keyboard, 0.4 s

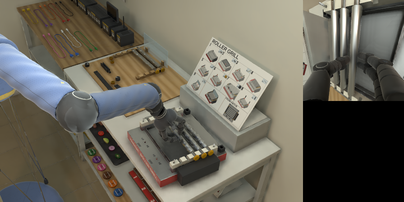R 117 1166 1193, 42 88 23, -77 48 -42, 18, tips 0 -21 176, 15 20 178, -15 20 178. Base. Camera 2160, 0 63 78, 100 0 0

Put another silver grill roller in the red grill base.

> f4 x15 thumb 0 -13 7 index 0 9 4 middle 0 9 4
